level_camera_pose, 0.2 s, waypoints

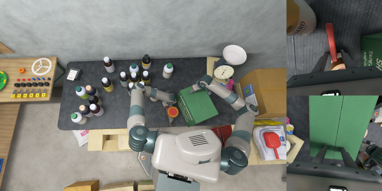R 431 1272 475, -2 100 6, -94 0 -35, 59. L 219 1522 403, 0 100 -1, 95 0 33, 56. Base. Camera 2279, -2 95 32, 100 2 0
R608818369498600506406500465059 L555881351500600499595500533056 B500500500

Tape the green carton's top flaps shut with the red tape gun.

R608820369498600506406500465058 L555881351500600500595500531056
